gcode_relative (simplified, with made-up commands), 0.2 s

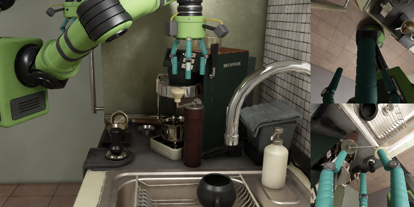R 214 -545 286, 0 0 -100, -94 -34 0, 71. L 413 -20 334, 0 0 -100, 0 -100 0, 102. Camera -604 -845 439, 87 42 -26, 44 -90 0

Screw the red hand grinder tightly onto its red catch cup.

M2
